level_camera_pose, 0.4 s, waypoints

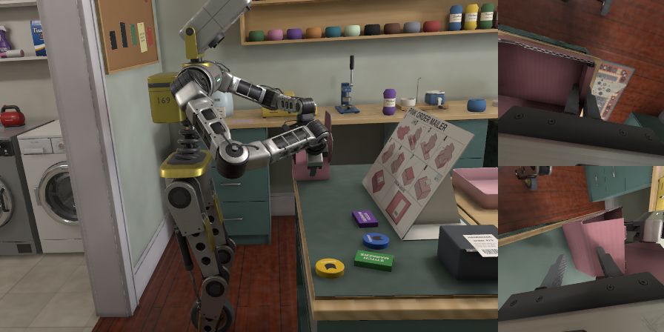R 194 436 1381, 2 71 70, 3 -70 71, 57. L 201 473 1577, 1 100 -1, 3 1 100, 9. Base. Camera 1375, -2 30 95, 100 5 0
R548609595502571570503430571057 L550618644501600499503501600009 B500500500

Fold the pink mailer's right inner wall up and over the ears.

R549609598502572569503431572058 L550618644501600500503500600000 B500500499
